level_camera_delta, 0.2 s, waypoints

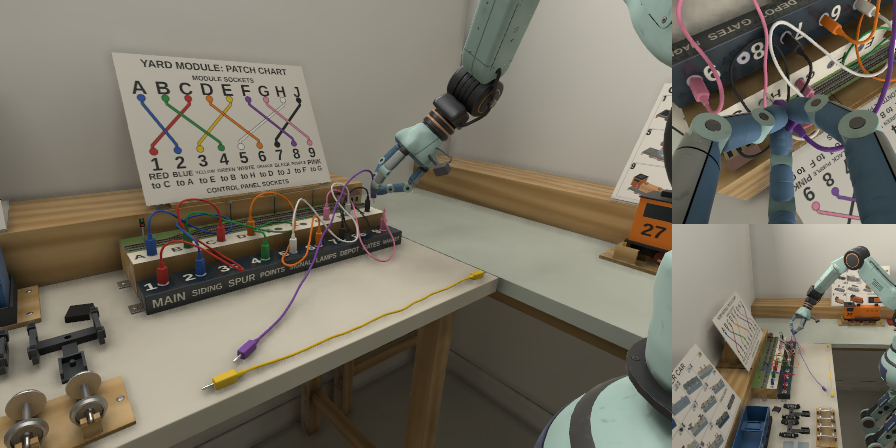R 93 186 773, -63 77 8, -77 -64 5, 4, tips 0 -6 144, 11 4 146, -12 4 146. Base. Camera 326, 1 33 94, 100 -4 0

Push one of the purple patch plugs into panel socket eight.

R492533505497504509496t500504498i486495493m513495493 B500500500
